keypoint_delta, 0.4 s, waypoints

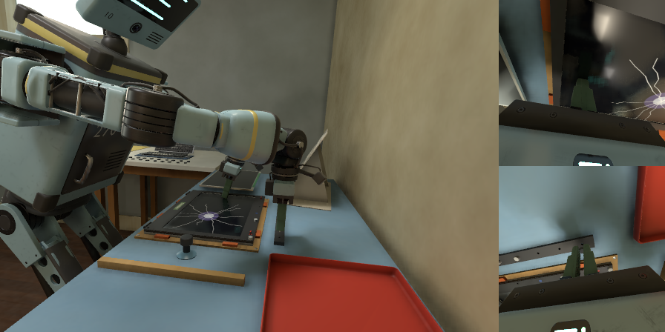R 93 272 640, 0 100 0, -13 0 -99, 8. L -71 287 918, -25 97 4, -14 0 -99, 0. Base. Camera 311, 1 19 98, 100 -5 0

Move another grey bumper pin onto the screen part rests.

R501510500499501491501501507 L500512500499500496500500505 B499500500
